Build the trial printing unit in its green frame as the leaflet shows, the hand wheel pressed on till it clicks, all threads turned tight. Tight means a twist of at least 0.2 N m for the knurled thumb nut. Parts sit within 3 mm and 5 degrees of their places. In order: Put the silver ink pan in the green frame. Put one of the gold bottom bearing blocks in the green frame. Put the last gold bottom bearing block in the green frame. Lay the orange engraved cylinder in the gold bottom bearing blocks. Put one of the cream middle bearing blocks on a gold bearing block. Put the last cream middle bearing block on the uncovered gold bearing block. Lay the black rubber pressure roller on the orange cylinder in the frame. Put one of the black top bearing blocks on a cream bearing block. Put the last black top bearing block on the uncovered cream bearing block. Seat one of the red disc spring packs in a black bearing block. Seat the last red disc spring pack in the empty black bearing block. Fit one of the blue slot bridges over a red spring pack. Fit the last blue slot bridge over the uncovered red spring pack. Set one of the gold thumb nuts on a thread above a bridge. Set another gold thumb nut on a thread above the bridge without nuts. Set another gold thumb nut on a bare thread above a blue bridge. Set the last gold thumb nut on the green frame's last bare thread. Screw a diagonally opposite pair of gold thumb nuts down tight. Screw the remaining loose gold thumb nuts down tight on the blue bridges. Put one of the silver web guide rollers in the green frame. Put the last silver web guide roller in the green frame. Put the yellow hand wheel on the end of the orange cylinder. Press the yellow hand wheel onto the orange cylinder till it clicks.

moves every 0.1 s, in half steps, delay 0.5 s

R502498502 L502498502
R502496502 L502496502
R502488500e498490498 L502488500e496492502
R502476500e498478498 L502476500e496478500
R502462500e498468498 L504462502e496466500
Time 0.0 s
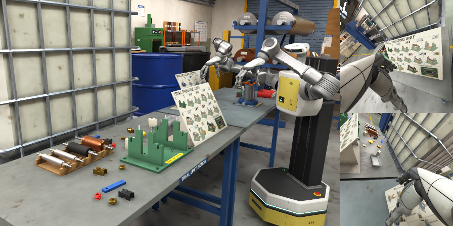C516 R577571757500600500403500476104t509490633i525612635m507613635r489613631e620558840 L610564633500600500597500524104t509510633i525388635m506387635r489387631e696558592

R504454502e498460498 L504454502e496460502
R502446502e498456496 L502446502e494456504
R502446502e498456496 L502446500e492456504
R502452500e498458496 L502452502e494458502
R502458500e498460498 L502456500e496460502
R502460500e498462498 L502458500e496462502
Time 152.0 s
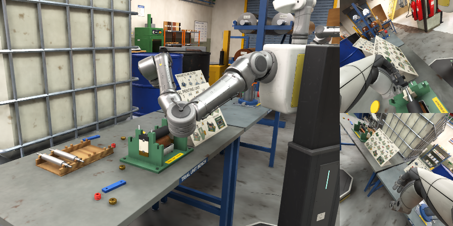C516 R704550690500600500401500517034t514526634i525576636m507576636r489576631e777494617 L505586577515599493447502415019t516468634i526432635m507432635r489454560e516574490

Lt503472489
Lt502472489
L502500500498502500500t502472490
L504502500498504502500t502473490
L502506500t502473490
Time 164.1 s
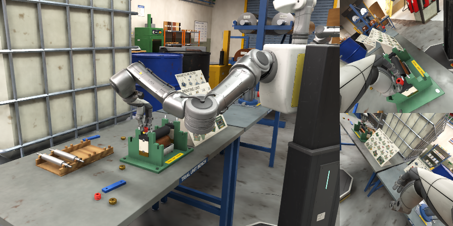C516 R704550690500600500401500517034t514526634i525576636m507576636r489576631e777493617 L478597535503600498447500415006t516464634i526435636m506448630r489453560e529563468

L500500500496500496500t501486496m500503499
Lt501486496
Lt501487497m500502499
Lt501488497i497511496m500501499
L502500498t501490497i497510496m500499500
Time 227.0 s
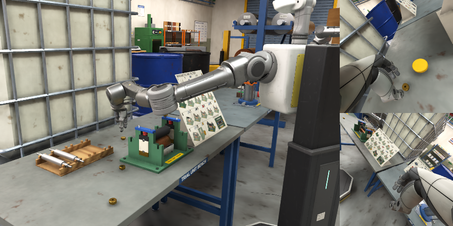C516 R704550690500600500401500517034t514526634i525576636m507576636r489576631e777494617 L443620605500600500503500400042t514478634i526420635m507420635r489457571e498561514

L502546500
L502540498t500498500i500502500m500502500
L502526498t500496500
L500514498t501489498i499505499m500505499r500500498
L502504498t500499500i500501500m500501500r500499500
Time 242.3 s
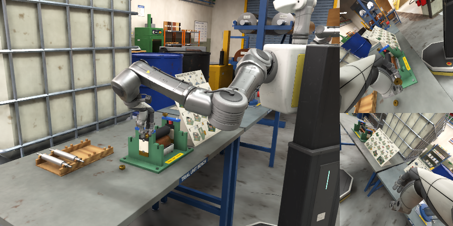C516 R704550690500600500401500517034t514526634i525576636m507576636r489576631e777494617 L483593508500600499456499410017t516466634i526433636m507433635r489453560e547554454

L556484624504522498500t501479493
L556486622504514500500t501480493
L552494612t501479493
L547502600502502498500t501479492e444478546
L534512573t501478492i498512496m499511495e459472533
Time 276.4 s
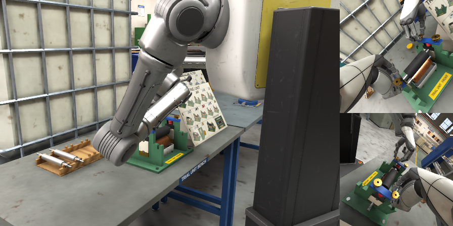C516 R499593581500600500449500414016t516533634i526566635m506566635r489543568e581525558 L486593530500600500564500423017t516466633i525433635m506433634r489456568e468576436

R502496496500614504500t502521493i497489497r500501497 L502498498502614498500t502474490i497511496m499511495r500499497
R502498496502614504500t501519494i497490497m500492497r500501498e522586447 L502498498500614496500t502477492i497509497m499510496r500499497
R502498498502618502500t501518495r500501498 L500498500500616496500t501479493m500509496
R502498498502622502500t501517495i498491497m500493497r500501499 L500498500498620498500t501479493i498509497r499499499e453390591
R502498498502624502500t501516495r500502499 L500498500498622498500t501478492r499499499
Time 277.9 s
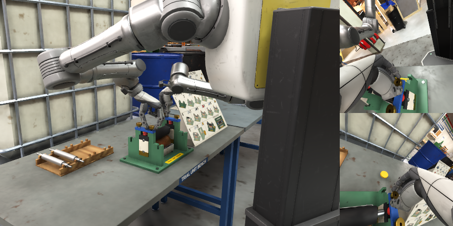C516 R499592581500600500458500591021t515531634i526568636m506569636r489545561e596559539 L486593530500600501400500491021t515469634i525432635m505433635r490454561e426527452

R504498498500478500500t500501500r500499506 L502498498500480502500m501499500r500501506
R504496500500432500500r500499506 L502496498500434502500i501499500m501499500r500502507
R504494500500396500500r500500505 L502494498500396500500r500501506
R506492498498380502500r500500504e563424578 L506494496502380498500m500499500r500500504e515570408
R504494498498378502500 L508496496502378498500r500500503
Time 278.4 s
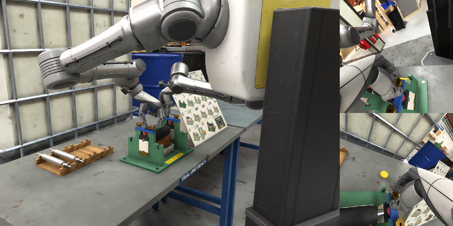C516 R499592581500600500458500591028t515528634i526573636m506573636r489545562e596559539 L486593530500600501400500491026t515471634i525429635m505430635r490455561e426527452

R504496502498380502500 L506500498504380500500
R504496504496384502500 L502500500504382502500
R504494504496388502500e439424536 L502500500502384502500
R502494502496388502500 L502498498502386502500
R500496498496382502500 L504500498502384502500
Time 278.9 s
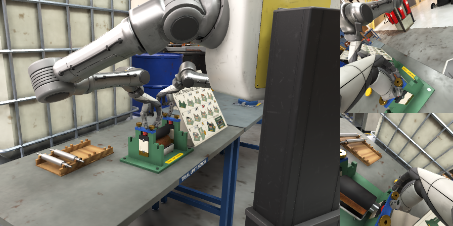C516 R499592580502600501408501539027t515529634i526572636m506572636r489544571e607551549 L486592530500600499431499427027t515471634i526428635m506428635r490457570e425533439

R500496496496390500500t500503500i500496500m500498500 L504502498500390504500t500499500i500502500m500501500
R500496494496430500500t501506500i500493500m500495500 L504502498500428504500t501496500i500505500m500504500
R500496494498472500500m500495500
Rt500501500i499497500m500498500 Lt500500501i500505500m500504500
Rt501514496i498492497m500495497r500500499 Li499500500m500499500
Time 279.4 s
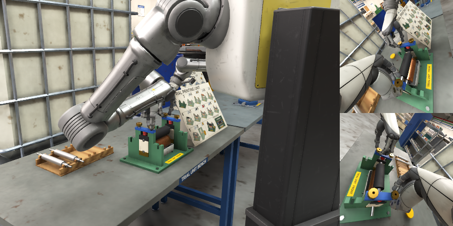C516 R500593581500600502418501442027t515529634i526572636m506572636r489544571e600530561 L486592530501600500526500404027t515471634i526428635m506428635r490457571e447563430

Rt503526490i498488495m500490495r500500497 Lt501483495i498508497m500507497r500499499
Rt503528490i498487495m500490495 Lt503468487i497515494m500514493r500500497
Rt503526491m500490496r500500497 Lt502475491i498512496m500511496
R502496496500510500500t503527490i498486495m499489495r500500497 L502498498500510500500t502476491r500500497
R502496498502552498500t502527490m499489496r500500497 L500498498500552500500t502473489i498514495m499511495r500500497
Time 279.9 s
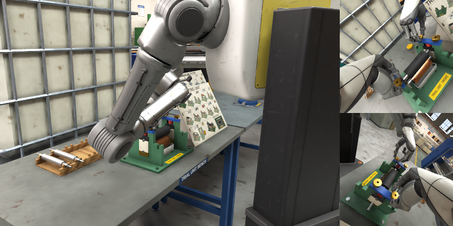C516 R499593581499600500449500414021t515531635i526567636m506568636r489544571e581524559 L486593530500600501563501423022t515470634i526433636m506432635r490457571e464574436

R502498498502596498500t502525491i498487496m499490496r500500497 L500498498500596500500t503472489m499512495r500500497e393434459
R504498498500616502500t502524492i497488496m500492497r500501497 L502498498500616500500t503471488r500500497
R504498496500618504500t502522492i497489496r500501497e605568485 L502498498500618498500t503468486i497516494m500513494r500499497
R504498496500618504500t502521493m500493497r500501497 L500498500500618498500t503469487i497515494r500499497
R502498496502618504500t501519494i497490497e540594447 L500496500500618498500t502471488
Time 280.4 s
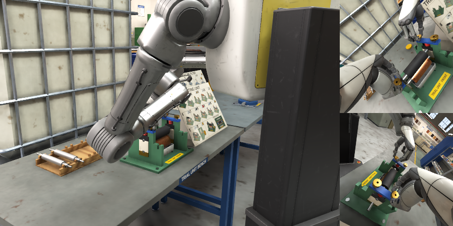C516 R499593581500600500444500417017t516533634i526566635m506566634r489544567e582524559 L486593530500600500559500419017t516467634i525434635m507433634r490457567e464574436

R502498496502618504500t501518494m500493497r500501498 L500498498500618498500t502471488i498514495m500512495r499499498
R502498498502622502500t501518494 L500498500500620496500t502472489m500511495e443374582
R502498498502624502500t501518494r500501499 L498496500498622496500t502472489i498513495r500499499
R502496498504620500500t501519494i498488496 L500496500498618498500t502473490r500498499
R502496498504580500500t501519494 L502494500498580498500t501474490
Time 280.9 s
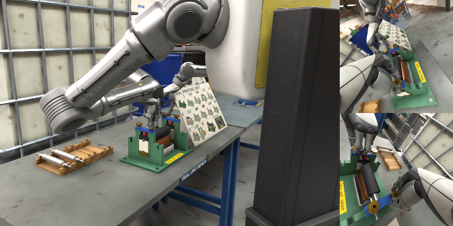C516 R499593581502600500400502503017t516534634i526566635m506567635r489545562e607538558 L486593530498600500462499407016t516467633i525434635m506434634r490456563e436551430

R502496498504534498500t501519494 L504494500498534498500t501475490
R502496498502508498500t501519494 Lt501475490
Rt501520494m500493498 L504496500t501474490
Rt500513496i499492498m500495499 Lt501478492i498511496m499509496
Rt500505498i500497499m500498499 Lt500491498i499504499m500504499
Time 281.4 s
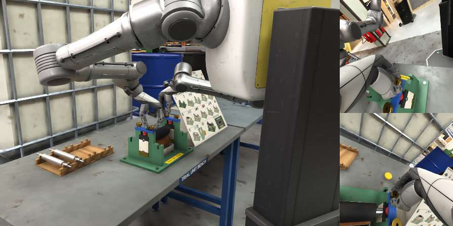C516 R499593581499600499451500587017t516534634i526567636m506567635r489546560e599558541 L486593530499600501401499484017t516466633i526434635m507433634r489454561e424524450

Rt500499500i500501500m500500499 Lt500501500i500499500m500499500
Rm500501500
Ri499501500m500501500 Li500499500m500499500
Rt500500499i500501500m500501500 Lt500500499i500499500m500499500
Rt500498500i500503500m500503500 Lt500501500i500498500m500498500
Rt499497500i500503500m500504500
Lt500501500
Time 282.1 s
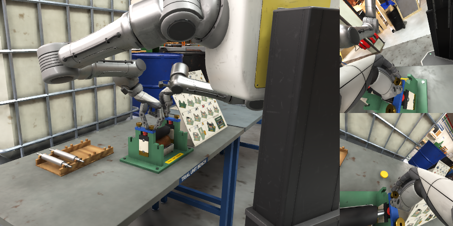C516 R499593581500600500458500591019t516532634i526567636m506568635r489546560e595560538 L486593530500600500400500491019t516468634i526433635m507433634r489453560e425523454

Ri500502500m500501500r500498504
R504498498500494500500r500497507 L502498498500496500500i500499500m500499500r500502505
R504496500500456500500t500501500r500497507 L502498498500456500500t500501501i500498501m500499501r500501505
R504494500500412500500r500499506e564462556 L502496498500410502500i500498500m500498501r500501506e488524428
R504494500500386500500r500500504 L504494496502386500500r500501506
R506494498498382502500r500501503 L506494496502382500500e523588411
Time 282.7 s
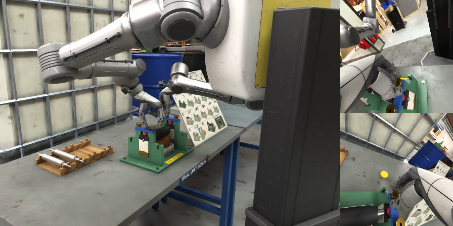C516 R499593581500600500458500591027t515529634i526571636m506572635r489546560e595560538 L486593530500600500400500491024t515470634i526430635m507430634r489453560e425523454

R504494500498382502500 L506498496504384498500r500502504
R504496502496384502500 L504500498504384500500
R502496504496384502500 L504500500504382502500
R502494502496384502500 L504498500502380502500
R502494500496382502500 L504500500502380502500
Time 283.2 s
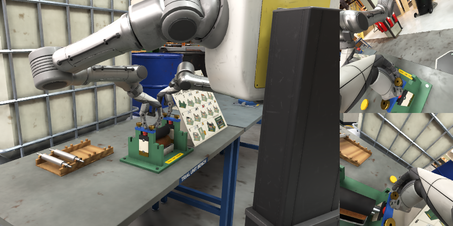C516 R499592581502600501419501559027t515529634i526573636m506572635r489543569e605553547 L486592530499600499417498444027t515471634i526428635m507428635r489455567e423527442

R500496496496378500500i500498499 L502502498502378502500t500499500i500499500
R498496494496406500500t501504500i500494499m500497500 L504502496500406504500t501495500i500503500m500504500
R498496492498452500500t501505500i500494500m500496500 L504500496500452504500t501494500i500504500m500505500
Rt501505500m500496500 Lm500505500
Rt500500499i500499500m500496500 Lt500500499i500504500m500504500
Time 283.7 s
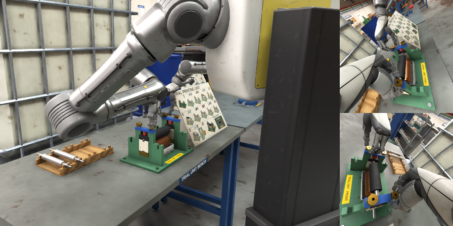C516 R500593581501600502408502461027t515529634i526573636m506572635r489544571e602531561 L486592530501600499505499400027t515471634i526428635m507428635r489457571e442558430

Rt501511497i499495498m500497499 Lt500497499i499500500m500501499
Rt503525491i498488496m500491496r500500497 Lt502484495i499506498m499508496r500500498
Rt503528491i498488496m500491496 Lt503471490i498511496m499513494r500500497
Rt503526491m500491496r500500497 Lt504462484i498516494m499517492
R502498498500530500500t503528489i498487495m500490495r500500497 L502498500500530500500t504462483i498516494m499517492r500500497e460478489
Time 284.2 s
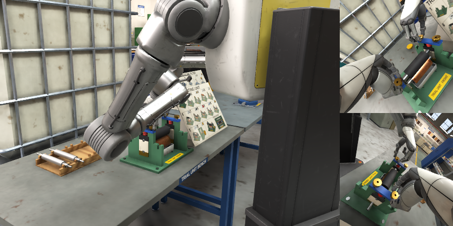C516 R499593581499600500449500414021t515531635i526568636m506569635r489544571e581524559 L486593530501600501564500423021t515468635i526431635m507432636r489457571e462573437

R502498498500578500500t503529489i497486495m500489495r500500497 L500498500500578500500t504464484r500500497
R504498498500610500500t503531488r500500497 L500498500500610500500t504465485i497514495m500516493r500500497
R504498496500618502500t503529489m499489495r500501497e612564494 L502498500500618500500t503468487i497513496m501514494r500499497
R502498496500616504500t502527490i498487495m499490495r500501497e585582471 L500498500500618498500t502471488i498511496m501513494r500499497
R502498496502618504500t502525491m499490496r500501497 L500498500500618498500t502473490i498510497m500512495r500499497
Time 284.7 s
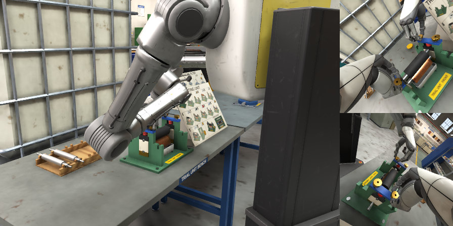C516 R499593581500600500449500414017t516533634i526566635m506567634r489544568e581524559 L486593530500600500564500423017t516466634i525433635m506433635r489457568e462573437

R502498496502618504500t502522492i498488496m500491497r500501497 L502498500500616496500t501476492i498508497m499510496r500499497
R502498498502618504500t502522492i498489496m500492497 L502498500500616496500t501478492i498507497m499509496
R502498498502618502500t502521493r500501499 L500498500500616498500t501479493i499506498m500508497r500499498
R502498498502618500500t501521493 L500498500500616498500t501478493i499507498r500498499e491424600
R500498498504604500500t501514496i498493498m500494498 L502496500498604496500t500486496i499505499m500506498r500499500
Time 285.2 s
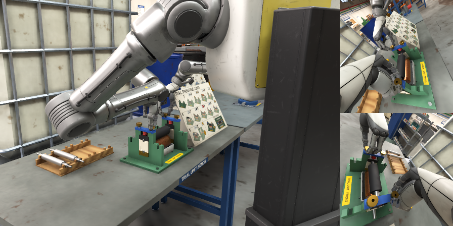C516 R499593581502600500402502482016t516534634i526567635m506567634r489545563e605537559 L486593530498600499482499402016t516466634i526434635m507434635r489456564e436552430

R502498498504562500500t500503499i499498499m500499499 L504496500498564496500t500497499i499502499m499502499r500500501
R502496498t500500499i500501500m500501500 Lt500501500i499500500m499500500r500501501
Rt500500499 Lt500501500
Ri500501500m500501500 Lt500501500i500499500m500499500r500501500
R504498500500502500500t500499500i500501500m500501500
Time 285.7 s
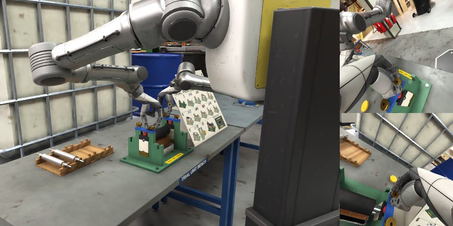C516 R499593581500600499435501576017t516534634i527567635m507568635r489546560e602557543 L486593530498600501407498464017t516466634i525432635m506433635r489454560e422522448

Rt500497500i500503500m500503500 Lt500502500i500497500m500497500
R502498498i500503500
Rm500501500 Li500499500
Rr500498505 Lt500501500r500501503
R504498500500484500500i499501500r500497507 L502496498500486500500i501500500m501499500r500501506
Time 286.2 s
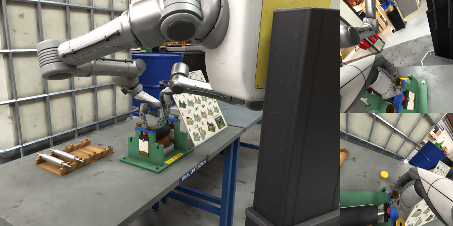C516 R499593581500600500457500590021t516532634i527568635m507569635r489546561e596560538 L486593530500600501400500491021t515469634i525432635m505432635r489455561e424521454

R504496500500442500500m500501500r500497507 L502496498500442502500r500501506
R504494500500402500500r500499506 L504496498500402502500i500499501m501499500r500501506e495542418
R504492498500384500500 L506496496502384500500r500500504e511584400
R504494498500382502500r500501503 L506496496504382498500r500500503
R504496500498382502500 L504498498504382498500e560628428
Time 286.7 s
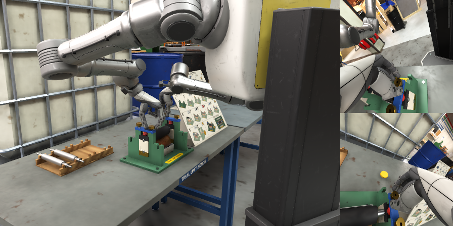C516 R499593580500600500458500591026t515529634i527572635m507572635r489546561e595560538 L486593530500600500400500491025t515471634i525429635m505429635r489455562e424521455

R504496504496382502500e484404562 L502498500504382500500r500500501
R504494504496384500500 L502500500502382502500
R502494500496384502500 L502500500502382502500
R500494498496382502500 L504500500502380502500
R500498496496384500500i500499500 L504504498500384504500t500498500i501502500m500501500
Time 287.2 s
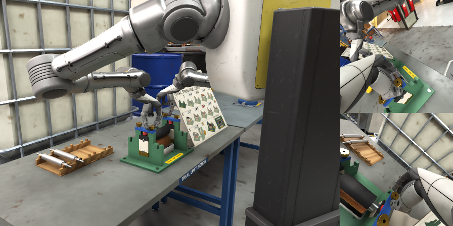C516 R499592580502600501406501535027t515529634i526572635m507572635r489543570e608549551 L486592530499600499435499424027t515471634i525428636m507428635r489457570e425534437

R498496494496420500500t500503500i500496500m500496500 L504502496500420504500t501495500i501506500m500505500
R500496494498466500500 L504500498500466504500t501495500i500506500
Ri500495500m500496500 Lt500499500m500505500
Rt500498500i500496500m500496500 L504498498t501494498i499503499m500501499
Rt501512497i499494498m500495498r500500499 Lt502483495i499508497m500506497r500500498
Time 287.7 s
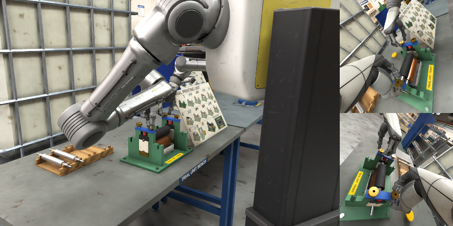C516 R500593581500600502422501437027t515529634i526572635m507573635r489544571e595529561 L486592530502600500532500405027t515471634i525428636m507428635r489457571e450565432

Rt503528490i498488495m499488494r500500497 Lt503473490i498513495m499511494r500500497
Rt505542480i497481491m499482490 Lt503471489i498515494m499513494r500500497
R502496496500504500500t505539481i497481492r500500497 L502496498500504500500t503471488i497515494r500500497
R502496498500542500500t504539481i497480492m500482491r500500497 L500496500500542500500t503470488m500513494r500500497e447468482
R502498498500588500500t504538481r500500497 L500498500500588502500t503471489m500512495r500500497
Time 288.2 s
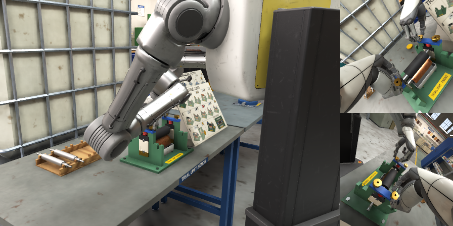C516 R499593581499600500449500414021t515530634i526568636m507568635r489544571e581525559 L486593530500600501563500423020t515469634i526433636m507432636r489457571e462573437

R504498498502612500500t504537483i496481493m499483492r500500497 L502496498500612502500t503471489i498514495r500499497
R504498496500614502500t503533486i495483494m498484493r500501497 L502496498500614500500t502473490i498512496m500510496r500499497
R504498496500612504500t503530488i496485495m498485494r500501497 L500498500500612498500t502475491m500510496r500499497e390378494
R502498496500612504500t502527489i497486495m499487495r500501497e551570466 L500498500500612496500t501476491i498511496m500509496r500499497
R502498496502612504500t502525491i498487495m499488495r500501497 L500496500500614496500t501477492
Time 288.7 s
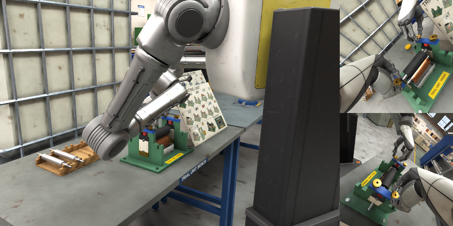C516 R499593581500600500440500420016t516534633i526566634m507566634r489544567e585526560 L486593530500600500555500416016t516467634i526434635m506434634r489456567e458571436

R502498496502614502500t501522492i497488495m499489495 L500496500500614496500t501478492i498510496m500508496r500499499e442372572
R502498498502618502500t501521493i497489496m499490496r499501499 L500498500500614498500t501478493i498510497m500508497r500499499
R502498498502618502500t501521493 L500496500498616498500t501477492
R502498498502602500500t501513496i499493498m500494498r500501500 L502494500498600498500t500486496i499507498m500505498
R502496498504558500500t500502500i500498500m500499500r501500500 L504494500498558496500t500498499i500502499m500502499r500501500
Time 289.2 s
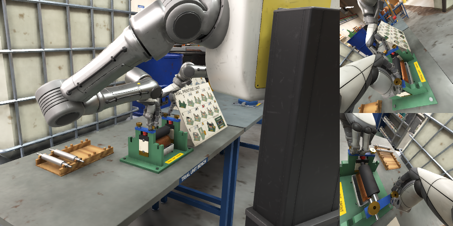C516 R499593581502600500400502506016t516534633i526566635m507567634r489545563e609539558 L486593530498600500460499408017t516467634i526434635m506434634r489455562e430544432

R502496498504520498500t500500499i501500500m501501500 Lt500501500i500500499m500500499r500501501
R504496498502504498500i500501500 L506496500500504500500t500501500
R504498498t500500499i500501499m500501499 Lt500501500i499500500m500500499
Ri500501500m500501500 Li500499500m500499500
Rt500498501i500502500m500502500 Lt500502499i500497500m500497500
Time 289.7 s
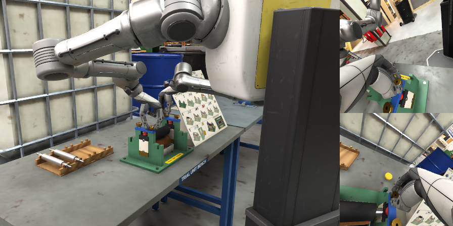C516 R499593581499600499450501586017t516533633i526567635m506567634r489546561e599557542 L486593530499600501402499482017t516466634i526433635m506433635r489454560e423520452

Rt500498500i500503500m500502500
R504498498500482500500i500502500 L502498498500482500500m500499500
R502496498500440500500t500499500r500498504 L500498498498440502500r500500501
R504494500500404500500i499501500r500499506 L502496496500404502500t500500501i500499501m500499501r500501505e495546418
R504492500500386502500t500500501m500501501r499499507 L504494496502388500500r500501506e513588400
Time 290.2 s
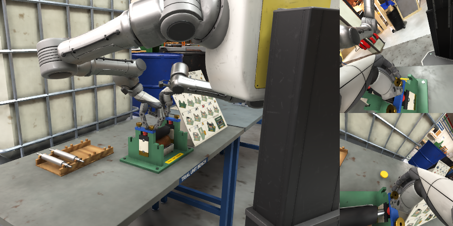C516 R499593581500600500458500591021t516531633i526569635m507569635r490546561e596558540 L486593530500600501400500491022t515470634i526432635m506432634r489455561e424520455

R504492500498382502500t500500501r500499506 L506496496502384498500r500501506
R504494500498384502500r500499505 L504498498504384500500i499499500m501499500r500501505
R504496502498388502500 L502500500504386500500
R504496504496390502500 L502500500504386502500m501499500r500500503
R502494502496390502500 L502500498502386502500
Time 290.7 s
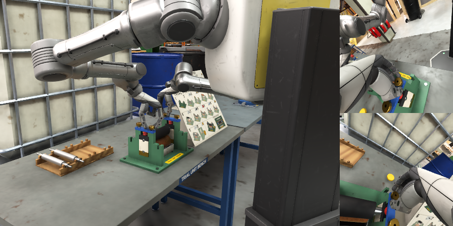C516 R499593581501600501428501570026t515529633i526571635m507571635r490544564e604554546 L486593530499600499410498456026t515471633i526429635m506430634r489455562e422523446

R498494498496384502500 L502500498502384502500
R498496496498382500500t500501500i500501501m500499500 L502502498500382502500t500499500i500501500
R498494494496412500500t501504500i500497500m500495500 L504504498500412504500t501496500i500505500m500503501
R500494494496456500500t501505500i500496500m500495500 L504502498500456504500t501495500m500504501
Rt501505500i500494500m500494500 Lt501495500i500506500m500505500
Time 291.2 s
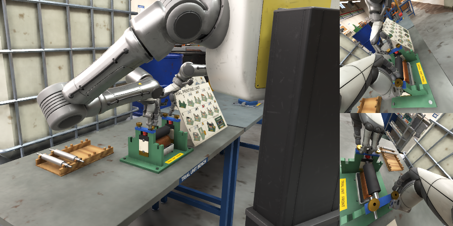C516 R500593581502600502403502477026t515529634i525572635m507572636r489544571e606532561 L486592530501600500488500401027t515471634i525428636m507428635r489457570e436552430

Rt500500499i500495500 Lt500498499i500501499m500501499
Rt501511497i499497499m500495498 L502498498t501487496i499506498m499505497r500500499
Rt503525491i498491496m500489494r500500497 L502498498t502475491i498512495m499511495r500500497
Rt504534487i498488495m499485492 Lt504465486i498517494m499516493
R502498496502502500500t503532487i498487495r500500497 L502496498500502502500t504462482i497519492m499517492r500500497
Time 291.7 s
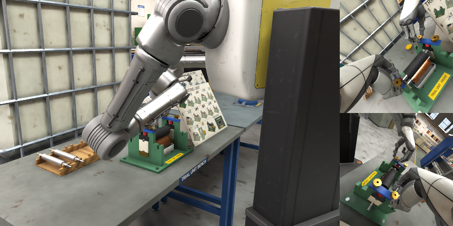C516 R499593581499600500449499414022t515531634i526570635m507568636r489544571e581523559 L486593530501600501563500422023t515470634i525432636m507430636r489456571e461572437

R502498496502534500500t503533487i498486495m499485493r500500497 L502498500500534502500t504463483i497518493m499516493r500500497
R502498498502580500500t503532487i498487495r500500497 L502498500500580500500t504464484r500500497e409442465
R504498498500610500500t503530488m500486494r500500497 L500496500500610500500t503466486i498517494m500514494r500500497
R504498498500616502500t503529489i498488496m500487494r500500497e610554500 L500496500500616500500t503468487i498516494m501513494r500499497
R502498496500614504500t502526490i498489496m500488494r500501497e585574477 L500498500500614498500t502472489i498514495m501511495r500499497
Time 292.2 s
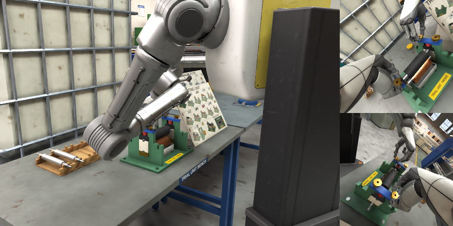C516 R499593581500600500449499414017t516533634i525567635m507566635r489544569e581523559 L486593530500600501564500423017t516467634i525434635m506433634r489456569e461572437

R502498496500612504500t502525491m500488495r500501497 L500498498500612496500t502474491i497512496m501510496r500499497
R502498496500612504500t501523492i499490497m500489495e524588447 L500496498500612496500t501478492i498510497m500508497r500499497
R502498496502614504500t501523492r500501498 L500498500500614498500t501479493e438370568
R502498498504616502500t501522492i498491497 L500498500498614498500t501480493i499509497m500507497r500499499
R502498498502616500500t501521492i498491497r499501499 L500498500498614498500t501480493r500499499
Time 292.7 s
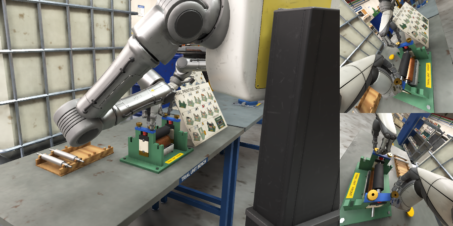C516 R499593581502600501407502464016t516534634i525567635m506566635r490544565e602530562 L486593530498600500502500400016t516466634i526435635m506434634r489456564e441557431

R500498498502608500500t501521493r499501499 L502496500498606498500t501479493i498510497m500508497
R502496498504568500500t501523492i498490497 L504496500498568496500t501478492i497512496m499510496
R502496498504528500500t501525491i498489497m500488495 L504496500t501474490i497514495m499512495
Rt502526490m500487494 Lt501474490
Rt501526490i498489496 Lt501474491
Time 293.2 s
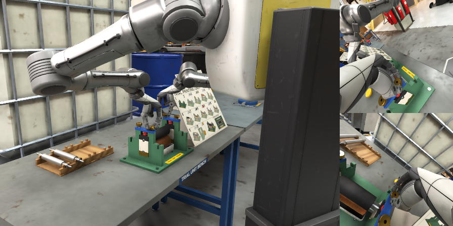C516 R499593581500600499419501559017t516534634i526567635m506567635r489545561e607552549 L486593530498600501417499444017t516467634i526434635m507433635r489454561e423526443

Rt501518494i499492497m499491496 Lt501481494i498510497m500508497
Rt500505499i500498499m500497499 Lt500494498i499503499m500502499
Rt500499500i500501500m500501500 Lt500500499i500499500m500499500
Lt500501500i500499500m500499500
Rt500499500i499501500m500501500 Li500499500m500499500
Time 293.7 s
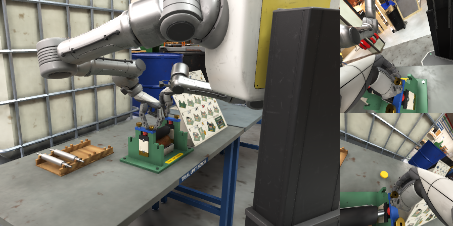C516 R499593581499600500458500591017t516534634i526567635m507567635r488546560e597559539 L486593530500600500400500491017t516466634i526434635m507433635r489454560e424520455

Ri500501500 Li500499500m500499500
Rt500498500i500503500m500503500 Lt500501500i500497500m500497500
Rt500498499
Lt500501499
Rt500499500m500502500r500498504
R502498498500490500500m500501500r500499506 L502498498500490502500t500501500i500499500r500502504
R502496498500450498500r500500507 L502496498500450502500t500500501m500499500r500503507
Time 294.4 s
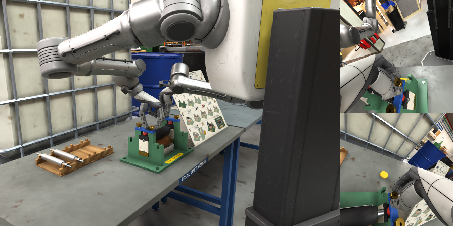C516 R499593581499600501458499591022t515531634i525569635m507569636r488546560e596559539 L486593530500600500400500491022t515469634i526432635m507431635r489454560e424520455

R504494498500408498500r501499506e564454558 L504496498500410500500t500500501r500503507e493540422
R506494498500386500500r501499505 L504494496502388500500r500501506e509580400
R506494500498382502500 L506496496502384500500r500500505
R504496500496386502500r500499502 L504498498504386500500e553622424
R504496504496388502500e490408560 L504500500504386500500
